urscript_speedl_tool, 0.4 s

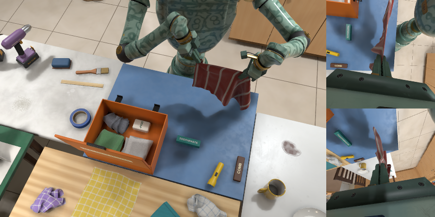R 136 1024 800, 49 84 -22, 39 1 92, 2. L 322 1038 721, -37 92 17, 42 0 91, 2. Base. Camera 1368, -2 88 48, 100 2 0

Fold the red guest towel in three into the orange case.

speedl(in_tool([0.000, 0.000, 0.000, 0.00, 0.00, 0.00]), a=5) # right
rq_move(255) # right
speedl(in_tool([0.000, 0.000, 0.000, 0.00, 0.00, 0.00]), a=5) # left
rq_move(246) # left
set_base([0.000, 0.000, 0.000])
